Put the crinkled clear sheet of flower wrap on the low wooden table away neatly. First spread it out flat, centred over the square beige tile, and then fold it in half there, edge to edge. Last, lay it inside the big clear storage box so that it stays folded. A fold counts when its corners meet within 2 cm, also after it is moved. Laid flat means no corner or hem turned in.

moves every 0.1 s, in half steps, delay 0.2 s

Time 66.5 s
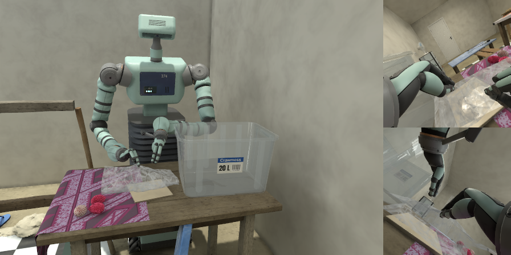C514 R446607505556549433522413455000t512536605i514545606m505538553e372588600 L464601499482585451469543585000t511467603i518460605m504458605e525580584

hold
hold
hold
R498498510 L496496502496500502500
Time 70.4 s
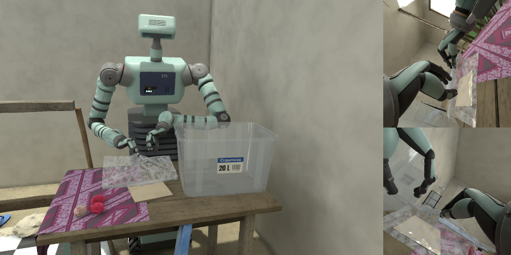C514 R444597512559562448526425439000t512536605i514545606m505538553e366585606 L458598529509582443557543570023t513479604i518443605m503443605e542571579

L503538472502518471500
L507542468503516472500
L509540467502514475500
L508534470500512480500
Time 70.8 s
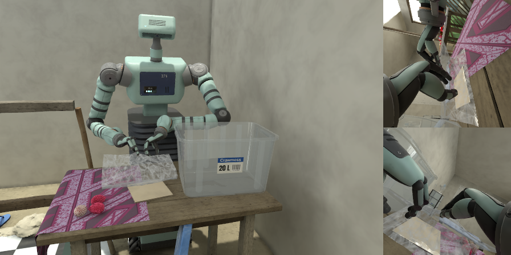C514 R444596512559563449526426438000t512536605i514545606m505538553e366585605 L459607524520579442573527562024t513479604i518442605m503442605e540565572

R501496502 L508530474500510487500e491480476
L507530477500506491500e492484482
L510528478502502495500
L509522481
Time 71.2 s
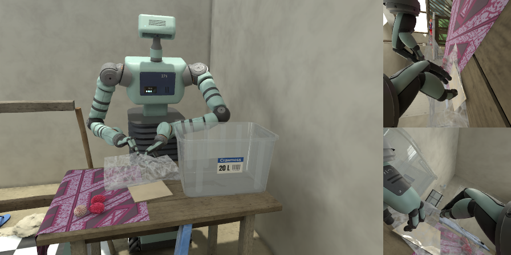C514 R444596512559563449526426438000t512536605i514545606m505538553e366585605 L461615517525576440580518557024t513479604i518442605m503442605e538561567

L507516488
L505508496
hold
hold
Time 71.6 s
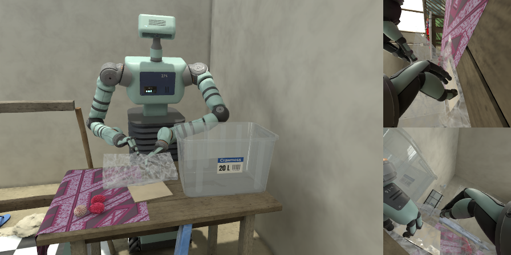C514 R444596512559563449526426438000t512536605i514545606m505538553e366585605 L462619514526577441581517557024t513479604i518442605m503442605e538561567

hold
L506498493500502500500t500499500i500501500m500501500
L509500487500504500500t500495499i500503499m500502499
L515500484500504500500t500496500i500505500m500505500
L515502484500504500500m500505500
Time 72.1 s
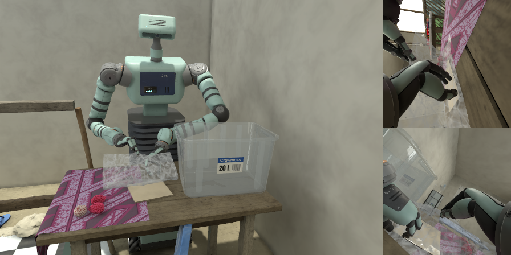C514 R444596512559563449526426438000t512536605i514545606m505538553e366585605 L463619513525577441581517556023t513478604i518443605m503442605e538560566

L509506487t500498501i500503501
L507508490500502500500t500499500i500501500m500501500
L503508496t500494499i500504499m500502499
R501498502 L502508499t500499500i500502500m500501500
